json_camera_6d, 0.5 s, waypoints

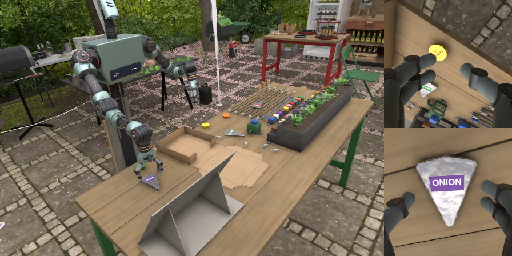R -204 227 1252, 7 87 48, 82 -33 46, 83, tips 0 -51 146, 12 48 147, -12 50 147. L 34 -173 1723, 21 96 18, 32 -24 92, 30, tips 0 24 146, 12 -23 147, -12 -23 147. Base. Camera 832, -8 -87 -48
{"right": {"position": [-0.204, 0.227, 1.252], "rotation": [-0.563, -0.363, 0.742, 0.823, -0.326, 0.465], "gripper": 0.083, "thumb": [0.000, -0.051, 0.146], "index": [0.012, 0.048, 0.147], "middle": [-0.012, 0.050, 0.147]}, "left": {"position": [0.034, -0.173, 1.723], "rotation": [-0.923, 0.140, 0.358, 0.319, -0.243, 0.916], "gripper": 0.030, "thumb": [0.000, 0.024, 0.146], "index": [0.012, -0.023, 0.147], "middle": [-0.012, -0.023, 0.147]}, "base": [0.000, 0.000, 0.000]}

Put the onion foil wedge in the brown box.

{"right": {"position": [-0.202, 0.252, 1.266], "rotation": [-0.563, -0.360, 0.744, 0.823, -0.326, 0.465], "gripper": 0.071, "thumb": [0.000, -0.046, 0.146], "index": [0.012, 0.039, 0.147], "middle": [-0.012, 0.043, 0.147]}, "left": {"position": [0.034, -0.173, 1.723], "rotation": [-0.924, 0.139, 0.358, 0.318, -0.244, 0.916], "gripper": 0.030, "thumb": [0.000, 0.024, 0.146], "index": [0.012, -0.023, 0.146], "middle": [-0.012, -0.023, 0.147]}, "base": [0.000, 0.000, 0.000]}
